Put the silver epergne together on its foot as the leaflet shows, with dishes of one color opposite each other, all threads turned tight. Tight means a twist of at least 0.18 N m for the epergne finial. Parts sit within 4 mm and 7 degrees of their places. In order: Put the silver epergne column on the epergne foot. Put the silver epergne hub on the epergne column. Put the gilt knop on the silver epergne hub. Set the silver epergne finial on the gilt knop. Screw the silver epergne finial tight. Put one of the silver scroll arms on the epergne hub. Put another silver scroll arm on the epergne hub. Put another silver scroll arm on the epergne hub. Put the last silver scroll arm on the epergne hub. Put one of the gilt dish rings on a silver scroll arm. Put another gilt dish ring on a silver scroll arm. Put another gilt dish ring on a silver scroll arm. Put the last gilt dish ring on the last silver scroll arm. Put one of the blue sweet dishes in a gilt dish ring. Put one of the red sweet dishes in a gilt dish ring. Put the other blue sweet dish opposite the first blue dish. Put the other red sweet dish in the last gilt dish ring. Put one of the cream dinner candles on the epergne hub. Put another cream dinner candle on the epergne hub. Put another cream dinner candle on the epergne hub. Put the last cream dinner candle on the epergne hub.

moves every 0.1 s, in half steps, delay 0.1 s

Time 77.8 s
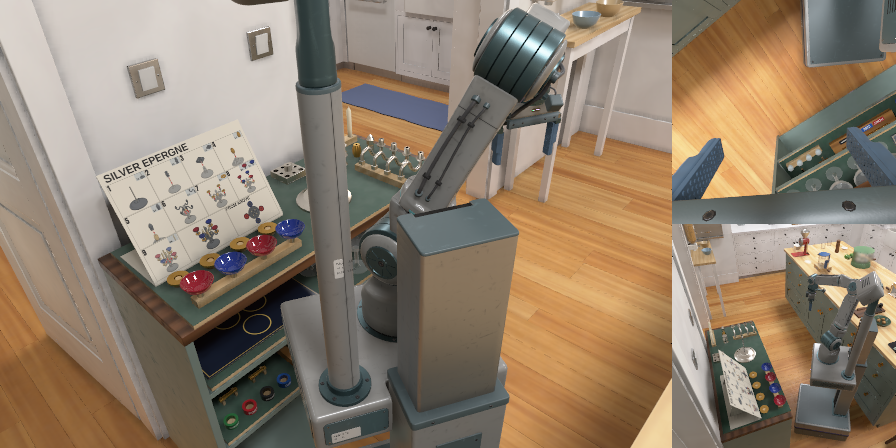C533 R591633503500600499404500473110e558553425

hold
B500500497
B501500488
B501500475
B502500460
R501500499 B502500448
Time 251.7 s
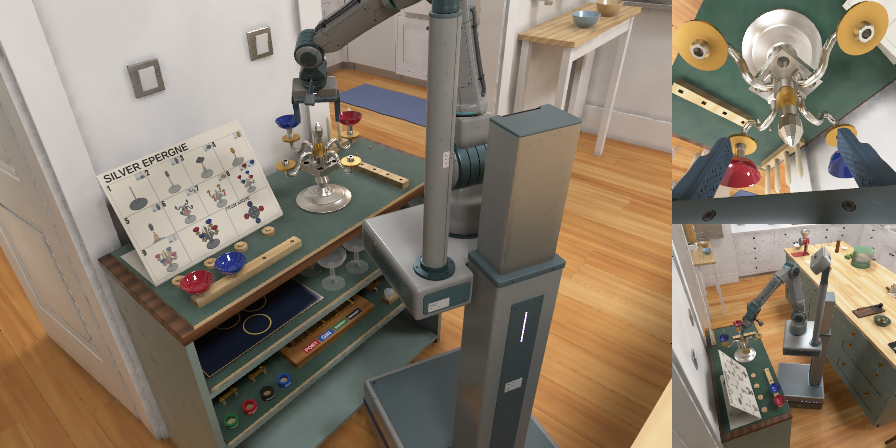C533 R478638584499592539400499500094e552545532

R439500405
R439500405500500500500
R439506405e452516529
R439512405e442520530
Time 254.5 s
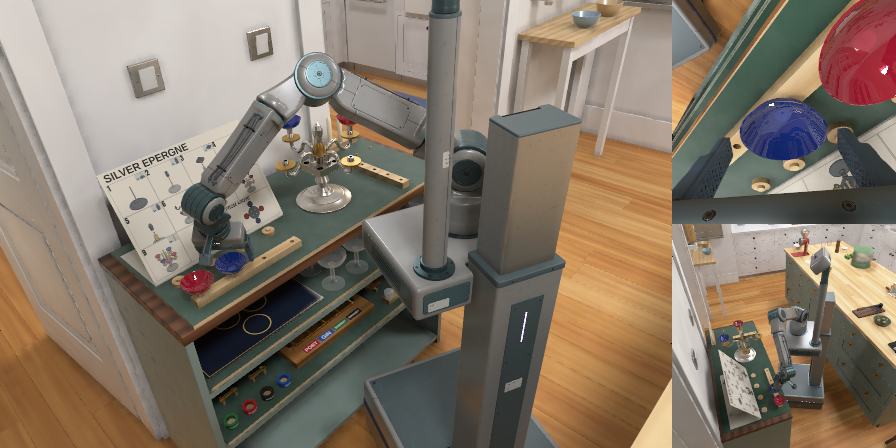C533 R424690503501591541400501500094e483590525

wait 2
R501498501500500500460
R500498500500500500460
R500500500500500500460
hold
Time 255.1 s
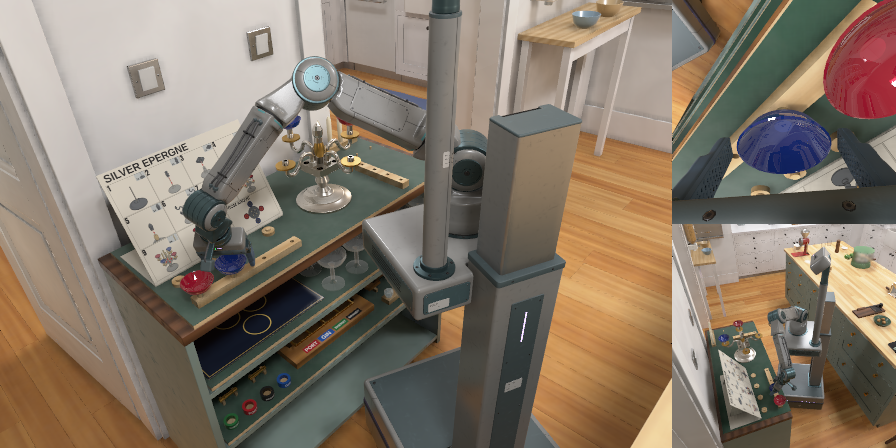C533 R424692503501591541400501500094e482592524

hold
R500498500500500500490
R500498500500500500490
R500498500500500500490
R501500501
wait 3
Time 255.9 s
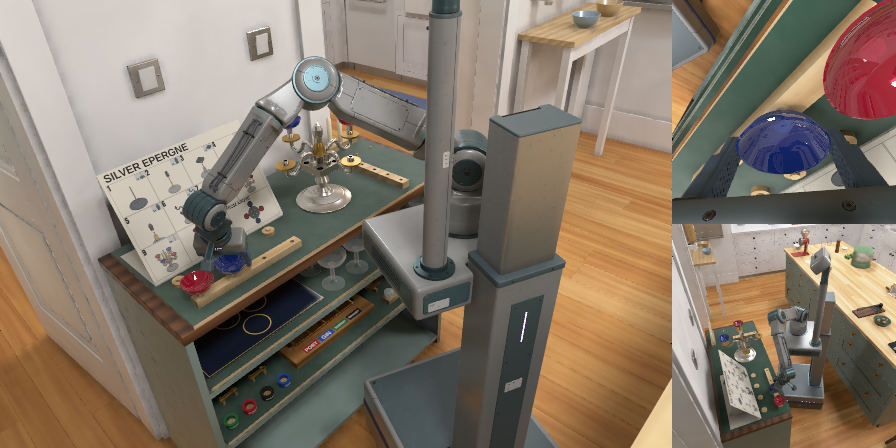C533 R424692503501591541400501500077e482592524

hold
R500478500e504492507
R503456503e513478509
R520436519500502500500e530456520
R542432540500504500500e545438531
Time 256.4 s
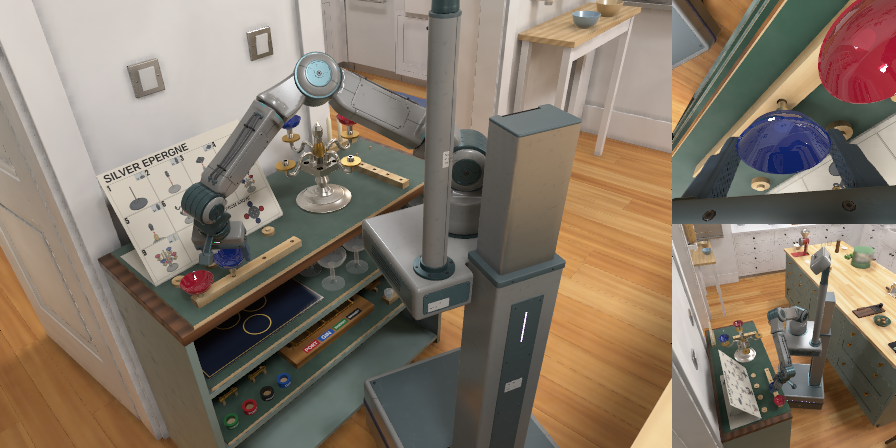C533 R425685504501591541400501500077e485587526

R561438557500506500500e560428542
R572448567500508500500e564430543
R575458572501508499500e569434540
R575458572501508499500e573436536
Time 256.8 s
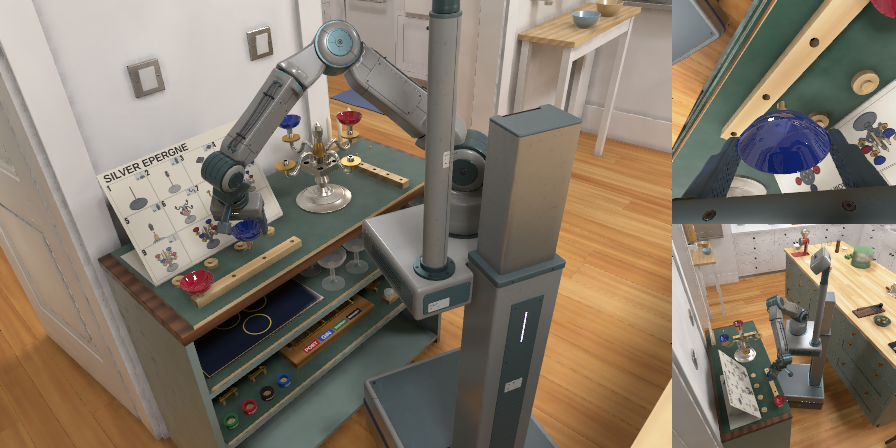C533 R437675515502591541400500504077e494576533

R578458572501508501500e579438530
R578458572501508501500
R578458572500508500500
R575458572501508499500
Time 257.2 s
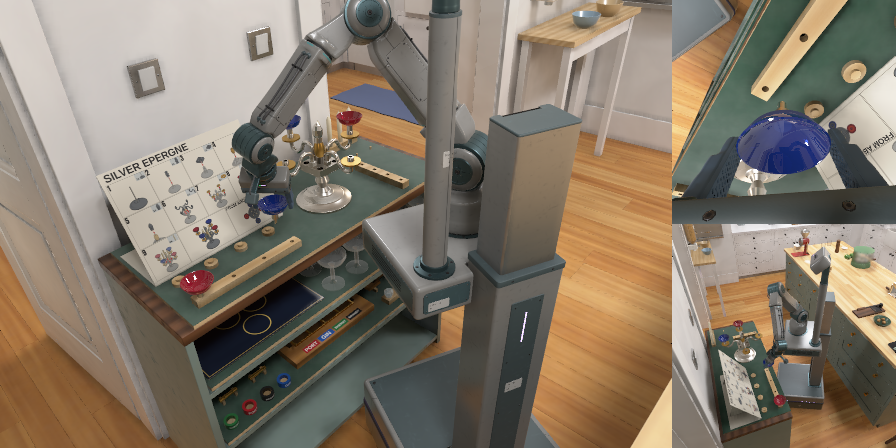C533 R453667529503591542400499510077e511563539

R575458572500508500500
R576458571500508500500
R576456571500508500500
R575456572501508499500
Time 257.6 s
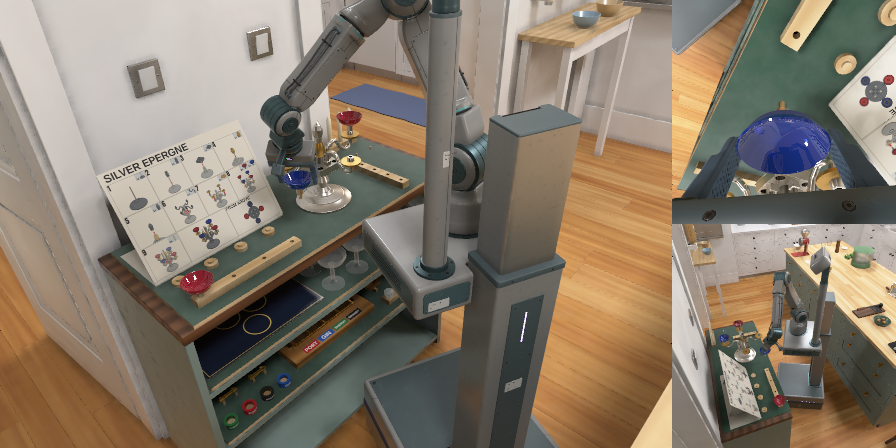C533 R468658544505591541401499515077e530552538

R575458572501508499500
R576458571501508499500
R576458571501508501500
R576458571501508501500
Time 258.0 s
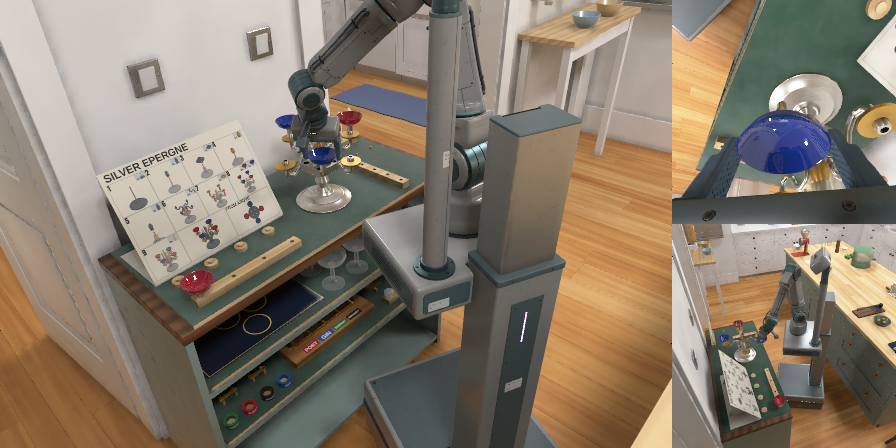C533 R484649558508591541402499521077e548545528

R573460571500508500500
R567466565501506499500
R547492546501504499500
R525518523
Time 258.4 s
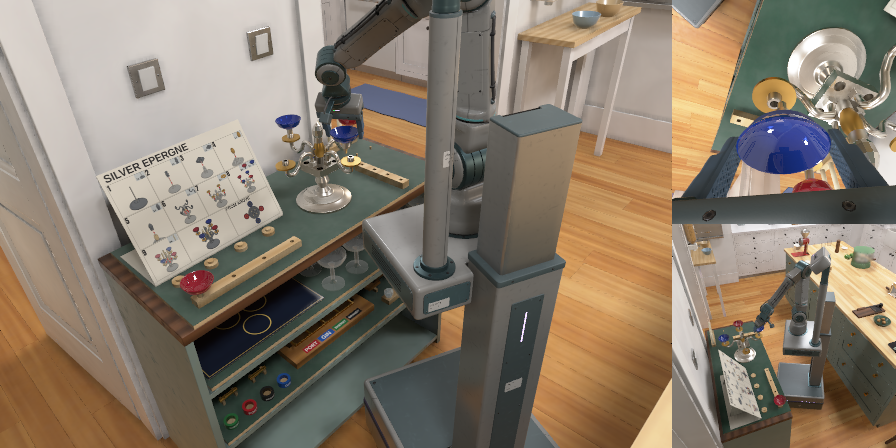C533 R498642572509591541403498525077e560543514

R507524507
hold
hold
hold
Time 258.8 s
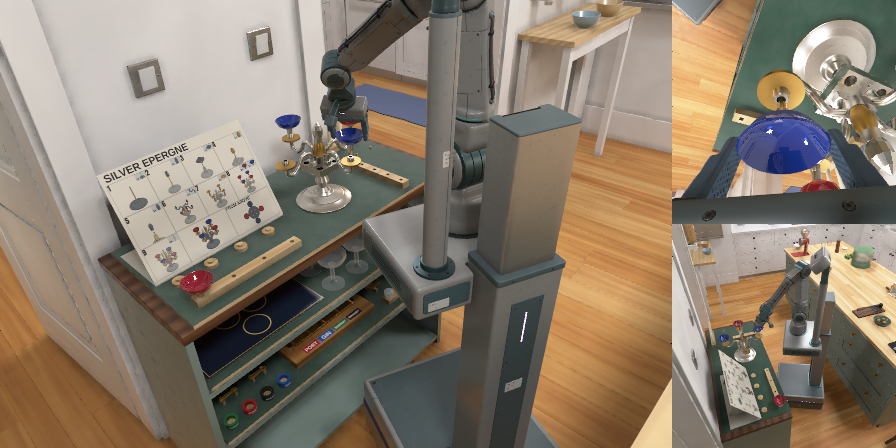C533 R500646573510591541403499526077e559543515

hold
R501504501501500501500
R501510501
R500512500
R500512500
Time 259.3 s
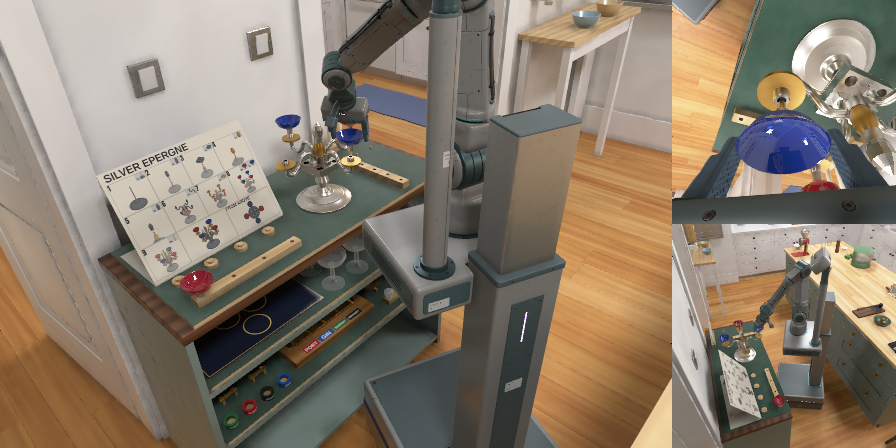C533 R500647573509591541403498526077e559543516

R500512500
R500512500
R500510500
R500510500
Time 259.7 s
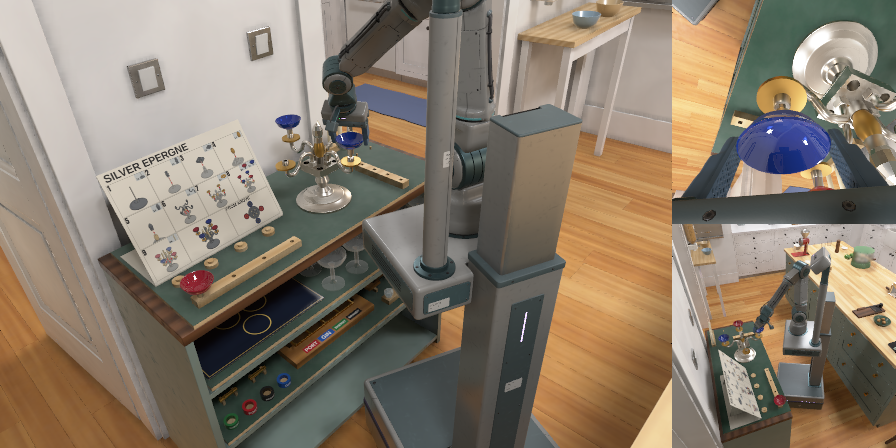C533 R500649573509591541403498526077e558543517

R500512500
hold
R500504500
hold
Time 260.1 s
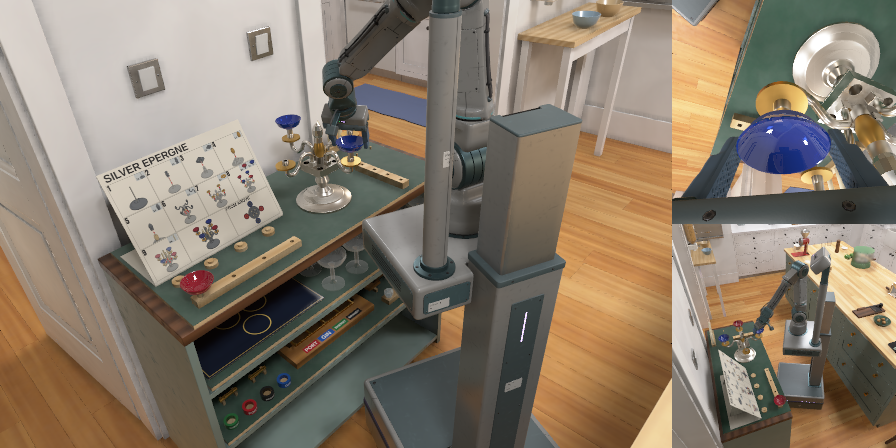C533 R500651573509591541403498526077e557544519

hold
R500500500500500500517
hold
hold
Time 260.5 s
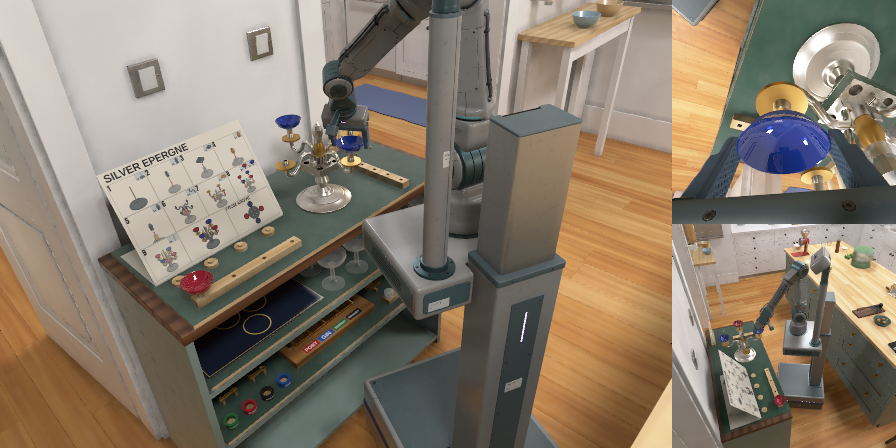C533 R500651573509591541403498526091e557544519

hold
R500498500
R500482500
R498462496
R483464471
